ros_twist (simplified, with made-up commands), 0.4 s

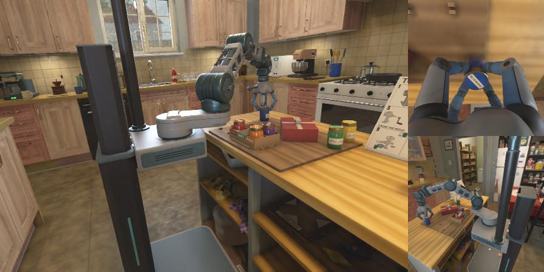R 660 232 88, 10 4 -99, 67 73 9, 46, tips 0 -33 157, 32 0 157, 0 32 157, -33 0 157. Base. Camera -132 -802 365, 34 88 -32, 92 -38 -6

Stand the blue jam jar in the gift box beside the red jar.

twist: {linear: {x: -0.035, y: -0.029, z: 0.093}, angular: {x: 0.00, y: 0.00, z: 0.00}}
gripper: {position: 0.031}
thumb: {thumb_x: 0.000, thumb_y: 0.000, thumb_z: 0.000}
index: {index_x: 0.000, index_y: 0.000, index_z: 0.000}
middle: {middle_x: 0.000, middle_y: 0.000, middle_z: 0.000}
ring: {ring_x: 0.000, ring_y: 0.000, ring_z: 0.000}
cmd_vel: {linear: {x: 0.000, y: 0.000}, angular: {z: 0.000}}
